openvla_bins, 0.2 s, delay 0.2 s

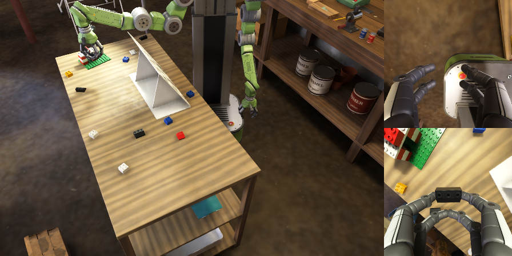R -537 -389 1634, 2 69 73, 99 10 -13, 41, tips 19 -27 146, 18 30 147, -18 5 140, -18 -5 140. L 371 -87 2021, 2 68 73, -100 5 -2, 49, tips 18 33 146, 18 -33 146, -18 -33 146, -18 33 146. Base. Camera 1865, -2 -68 -73

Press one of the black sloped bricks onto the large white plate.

96 111 154 129 156 158 53 128 128 128 128 128 128 128 128 128 128 128 128 128 128 128 128 128 128 101 128 128 128 128 128 128 128 128 128 128 128 128 128 128 128
